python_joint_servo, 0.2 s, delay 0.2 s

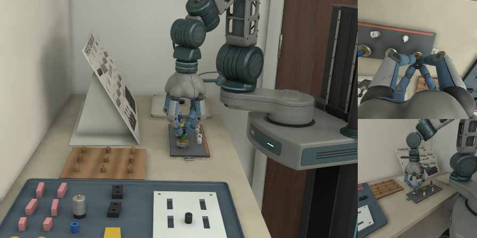R joints 35 -65 -4 134 0 51 -6, 423 33 70, 0 0 -100, 82 57 0, 18, tips 0 -18 156, 18 0 156, 0 19 157, -18 0 157. Torso joints 549. Base. Camera 873 1170 504, -34 -89 -32, -94 34 4
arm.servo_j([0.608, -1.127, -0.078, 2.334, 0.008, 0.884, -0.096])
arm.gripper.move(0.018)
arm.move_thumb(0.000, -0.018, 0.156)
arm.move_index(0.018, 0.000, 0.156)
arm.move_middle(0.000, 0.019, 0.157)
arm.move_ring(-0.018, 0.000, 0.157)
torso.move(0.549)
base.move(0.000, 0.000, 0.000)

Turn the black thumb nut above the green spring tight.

arm.servo_j([0.612, -1.126, -0.077, 2.332, 0.007, 0.888, 0.344])
arm.gripper.move(0.003)
arm.move_thumb(0.000, 0.005, 0.143)
arm.move_index(-0.014, 0.000, 0.133)
arm.move_middle(0.000, -0.016, 0.133)
arm.move_ring(0.016, 0.000, 0.133)
